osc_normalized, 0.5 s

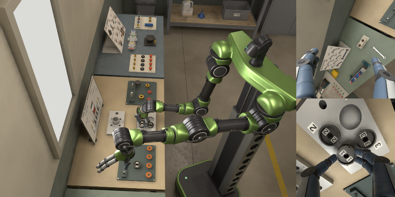R 497 -376 906, 0 3 -100, -56 83 3, 41, tips 0 -29 145, 12 29 146, -12 29 146. L 846 159 1351, 49 -4 -87, -87 -1 -49, 126, tips 0 75 145, 12 -74 147, -12 -74 147. Base. Camera 972 828 2561, -27 -63 -73, -93 35 4

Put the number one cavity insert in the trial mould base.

[0.000, -0.003, -0.022, 0.006, 0.002, -0.366, 0.59, 0.000, 0.000, 0.000, 0.000, 0.000, 0.000, 0.000, 0.000, 0.000, 0.000, 0.000, 0.000, 0.000, 0.000, 0.000, -1.00, 0.000, 0.000, 0.000, 0.000, 0.000, 0.000, 0.000, 0.000, 0.000, 0.000, 0.000, 0.000]
